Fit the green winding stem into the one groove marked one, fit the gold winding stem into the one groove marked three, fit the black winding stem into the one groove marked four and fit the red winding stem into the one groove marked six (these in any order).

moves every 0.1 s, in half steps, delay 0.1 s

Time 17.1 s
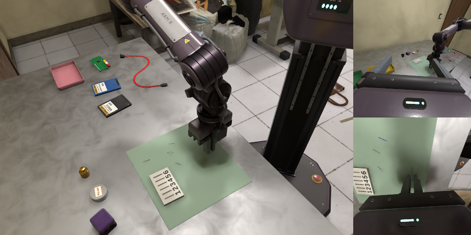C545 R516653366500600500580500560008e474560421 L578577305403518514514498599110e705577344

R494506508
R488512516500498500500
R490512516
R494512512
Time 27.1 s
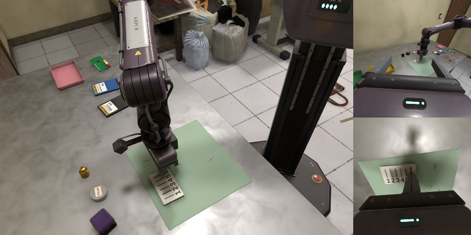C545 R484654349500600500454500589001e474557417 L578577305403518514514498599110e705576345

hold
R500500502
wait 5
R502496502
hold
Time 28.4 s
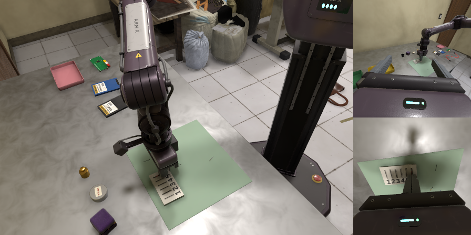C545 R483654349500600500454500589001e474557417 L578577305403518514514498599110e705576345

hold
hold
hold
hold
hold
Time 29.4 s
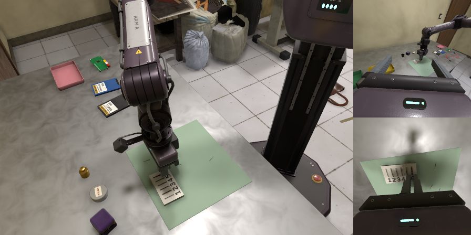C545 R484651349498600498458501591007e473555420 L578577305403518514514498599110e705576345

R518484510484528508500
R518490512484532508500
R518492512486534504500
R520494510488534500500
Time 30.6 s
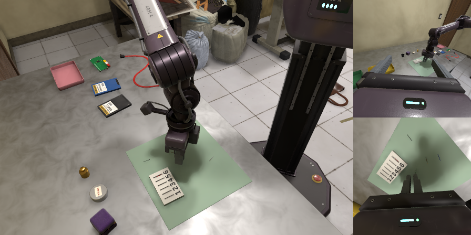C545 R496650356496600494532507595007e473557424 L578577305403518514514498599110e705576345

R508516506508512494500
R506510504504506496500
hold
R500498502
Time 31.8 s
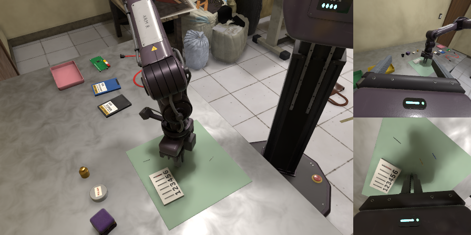C545 R494656358500600500541500591007e473559423 L578577305403518514514498599110e705576345

R500506502
R502502504
R504500506502502500500
R506500508502510500500
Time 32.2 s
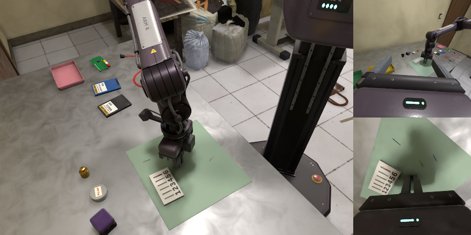C545 R494657358500600501543499591007e473559423 L578577305403518514514498599110e705576345

R506500508500518500500
R508500512500526500500
R510500514500528500500
R510500516500518500500
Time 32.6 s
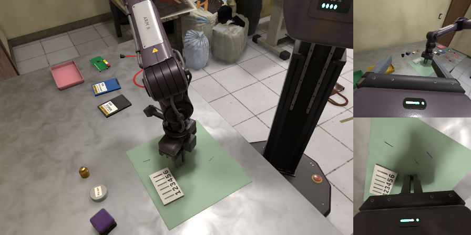C545 R496657360500600500558500581007e473559425 L578577305403518514514498599110e705576345

R510500518
R512500518
R514500518
R514500518
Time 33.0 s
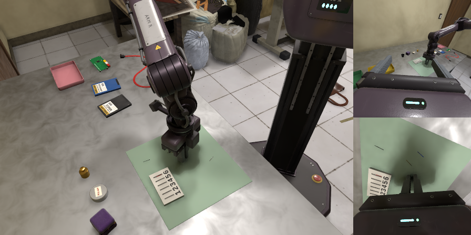C545 R498657363500600500559500581007e473559427 L578577305403518514514498599110e705576345

R512500518
R512500518
R512500518
R514500518
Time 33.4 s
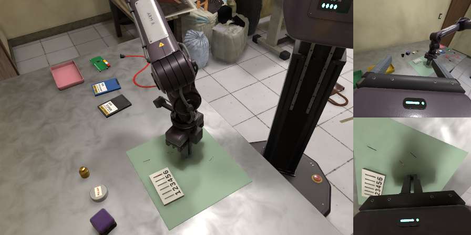C545 R500657367500600500559500581007e473559429 L578577305403518514514498599110e705576345

R514500518
R514500518
R512500516
R512500516
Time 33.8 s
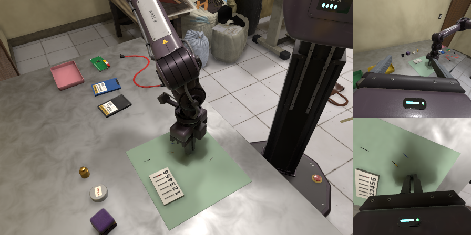C545 R503657371500600500559500581007e473559431 L578577305403518514514498599110e705576345

R512500516
R512500518e500494500
R512500518
R512500518
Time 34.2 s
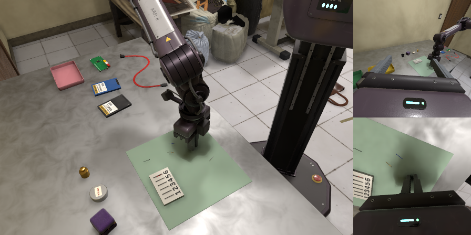C545 R505657374500600500559500581007e473558433 L578577305403518514514498599110e705576345

R514500518
R512500518
R512500516
R512500516
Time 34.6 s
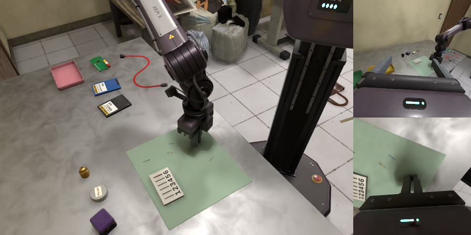C545 R508657378500600500559500581007e473558435 L578577305403518514514498599110e705576345

R514500518
R514500516
R512500518
R512500518
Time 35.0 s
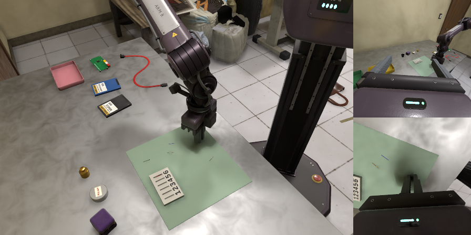C545 R510657380500600500559500581007e473557437 L578577305403518514514498599110e705576345

R512500516
R512500516500496500500
R510500516500490500500
R510500516502478500500
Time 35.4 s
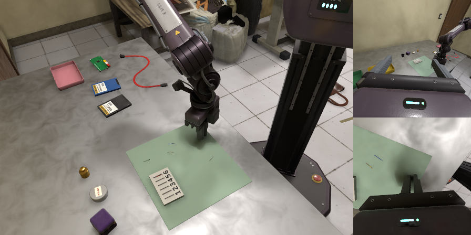C545 R513657384500600500554500584007e473557439 L578577305403518514514498599110e705576344

R508500514502468500500
R506500514500464500500
R506500514500462500500
R504500516500462500500
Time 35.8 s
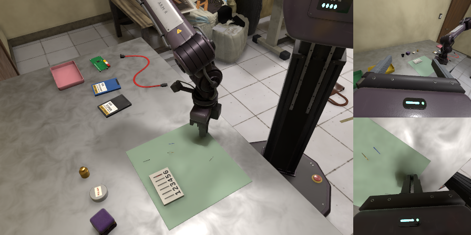C545 R514657386500600500533500595007e473557440 L578577305403518514514498599110e705576344

R504500516500464500500
R502500514500464500500
R502500514500462500500
R500500514500462500500
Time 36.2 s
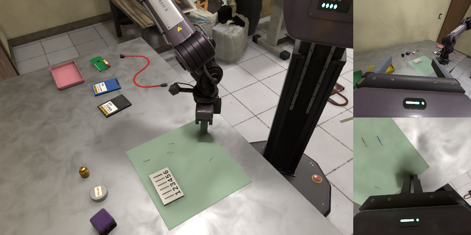C545 R514657389500600500505500600007e473556443 L578577305403518514514498599110e705576344

R500500514502464500500
R498500516502464500500
R498500516500462500500
R496500516500462500500
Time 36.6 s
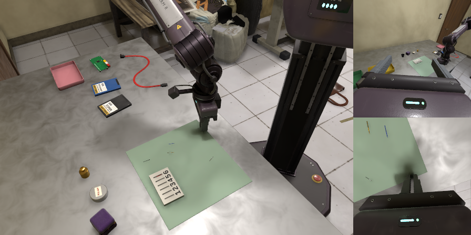C545 R514657392499600500476499597007e474555445 L578577305403518514514498599110e705576344

R496500514500464500500
R496500512500468500500
R496500510500474500500
R496500510500484500500
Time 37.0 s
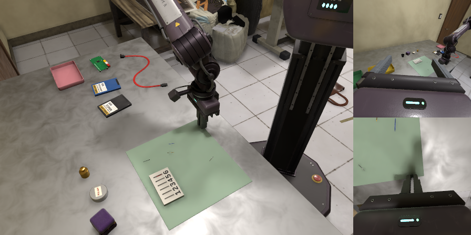C545 R513657394500600500453499588007e474554448 L578577305403518514514498599110e705576344

R496500510
R498500506500498500500
R502500502
R510500504
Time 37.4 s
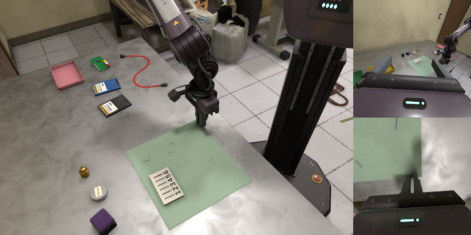C545 R512657395500600500450500587007e474553449 L578577305403518514514498599110e704576344

R518498506
R518498506
R512500506
R508502504
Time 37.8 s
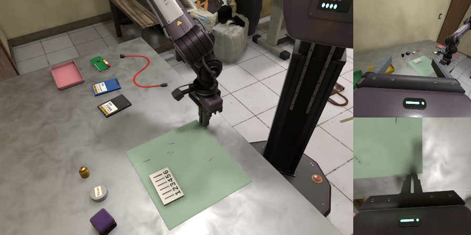C545 R515657397500600500450499587007e474554449 L578577305403518514514498599110e704576344

R502502502
R498500500
R498500500
R498500498
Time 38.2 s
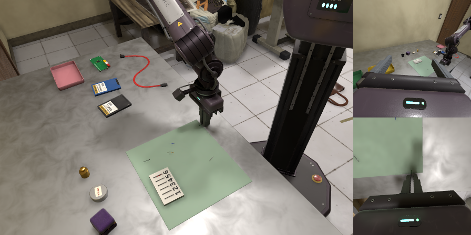C545 R515657396500600500450499587007e474554448 L578577305403518514514498599110e704576344

R498500500
R498498500
hold
hold
R500500500500500500497
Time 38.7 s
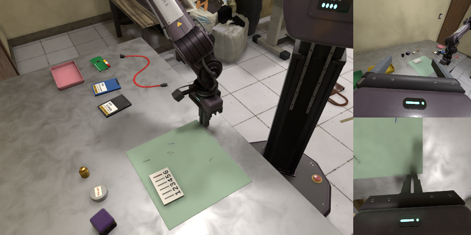C545 R515657396500600501450499587007e474554448 L578577305403518514514498599110e704576344

hold
hold
hold
R500498502
R500494502
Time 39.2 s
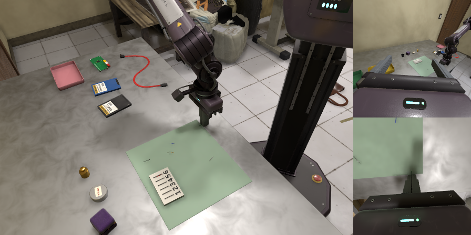C545 R515657396500600501450499587000e474554448 L578577305403518514514498599110e704576344

R500490502
R498482500
R492476498
R478476487
